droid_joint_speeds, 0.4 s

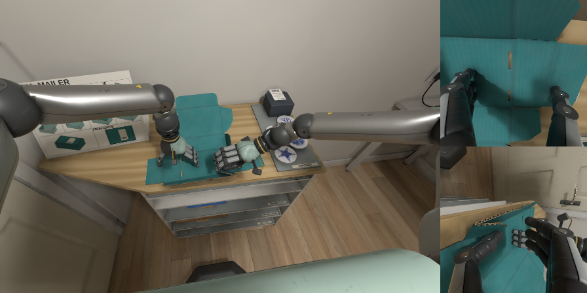R joints 89 54 -116 108 -19 25 52, 485 -70 70, -2 82 -57, -11 56 82, 39, tips 0 -29 144, 23 28 147, 0 28 146, -23 28 147. L joints 97 18 -114 86 -69 7 68, 563 99 18, 1 1 -100, 0 100 1, 126, tips 0 76 145, 23 -74 146, 0 -74 146, -23 -75 146. Torso joints 727. Base. Head -8 50. Camera 131 -12 609, 64 -9 -77, -14 -99 0

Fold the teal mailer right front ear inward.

[0.21, 0.11, 0.00, -0.10, -0.14, 0.27, 0.01, 0.69, 0.000, 0.000, 0.000, 0.000, 0.000, 0.000, 0.000, 0.000, 0.000, 0.000, 0.000, 0.000, 0.01, 0.00, 0.00, 0.01, -0.01, 0.00, 0.00, 0.00, 0.000, 0.000, 0.000, 0.000, 0.000, 0.000, 0.000, 0.000, 0.000, 0.000, 0.000, 0.000, -0.004, 0.000, 0.000, 0.000, 0.00, 0.00]
